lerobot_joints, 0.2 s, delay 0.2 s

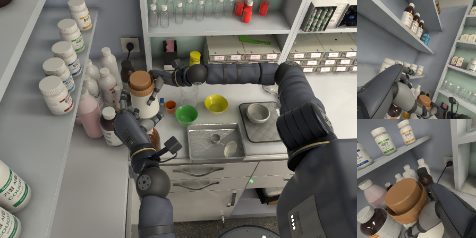R joints 134 118 -138 106 47 -26 95, 490 -570 141, 75 40 -53, 47 -88 0, 93, tips 10 -9 123, 21 102 125, 4 97 125, -13 98 122, -28 98 105. L joints 78 -2 -79 87 17 -15 116, 464 -330 353, -25 -92 -29, -81 36 -46, 66, tips 15 8 124, 15 -102 125, 6 -43 74, -10 -40 66, -22 -39 60. Torso joints 712. Camera 403 120 884, -5 -60 -80, -100 6 1
{"right_j1.pos": 134.4, "right_j2.pos": 118.2, "right_j3.pos": -138.4, "right_j4.pos": 106.4, "right_j5.pos": 46.5, "right_j6.pos": -25.8, "right_j7.pos": 94.5, "right_grip.pos": 97, "right_thumb_x.pos": 10.5, "right_thumb_y.pos": -8.7, "right_thumb_z.pos": 123.3, "right_index_x.pos": 20.9, "right_index_y.pos": 102.2, "right_index_z.pos": 125.4, "right_middle_x.pos": 3.5, "right_middle_y.pos": 97.1, "right_middle_z.pos": 125.4, "right_ring_x.pos": -13.5, "right_ring_y.pos": 97.5, "right_ring_z.pos": 122.0, "right_little_x.pos": -28.0, "right_little_y.pos": 98.1, "right_little_z.pos": 105.5, "left_j1.pos": 78.4, "left_j2.pos": -1.6, "left_j3.pos": -79.2, "left_j4.pos": 86.8, "left_j5.pos": 16.6, "left_j6.pos": -15.0, "left_j7.pos": 116.4, "left_grip.pos": 69, "left_thumb_x.pos": 14.9, "left_thumb_y.pos": 8.3, "left_thumb_z.pos": 124.0, "left_index_x.pos": 15.0, "left_index_y.pos": -102.1, "left_index_z.pos": 124.6, "left_middle_x.pos": 6.2, "left_middle_y.pos": -43.5, "left_middle_z.pos": 74.1, "left_ring_x.pos": -10.1, "left_ring_y.pos": -40.0, "left_ring_z.pos": 66.4, "left_little_x.pos": -21.5, "left_little_y.pos": -39.3, "left_little_z.pos": 59.8, "t1.pos": 712.0}

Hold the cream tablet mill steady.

{"right_j1.pos": 130.0, "right_j2.pos": 119.3, "right_j3.pos": -127.5, "right_j4.pos": 115.9, "right_j5.pos": 44.5, "right_j6.pos": -34.4, "right_j7.pos": 89.6, "right_grip.pos": 82, "right_thumb_x.pos": 18.8, "right_thumb_y.pos": 31.2, "right_thumb_z.pos": 126.3, "right_index_x.pos": 19.9, "right_index_y.pos": 85.2, "right_index_z.pos": 128.4, "right_middle_x.pos": 4.2, "right_middle_y.pos": 85.7, "right_middle_z.pos": 125.2, "right_ring_x.pos": -12.4, "right_ring_y.pos": 90.0, "right_ring_z.pos": 122.8, "right_little_x.pos": -27.9, "right_little_y.pos": 98.1, "right_little_z.pos": 105.4, "left_j1.pos": 78.2, "left_j2.pos": -1.5, "left_j3.pos": -79.1, "left_j4.pos": 87.2, "left_j5.pos": 16.5, "left_j6.pos": -15.1, "left_j7.pos": 116.4, "left_grip.pos": 69, "left_thumb_x.pos": 14.8, "left_thumb_y.pos": 8.4, "left_thumb_z.pos": 123.9, "left_index_x.pos": 14.9, "left_index_y.pos": -102.5, "left_index_z.pos": 124.4, "left_middle_x.pos": 5.9, "left_middle_y.pos": -43.1, "left_middle_z.pos": 74.1, "left_ring_x.pos": -10.1, "left_ring_y.pos": -40.0, "left_ring_z.pos": 67.0, "left_little_x.pos": -21.3, "left_little_y.pos": -39.3, "left_little_z.pos": 59.7, "t1.pos": 712.8}
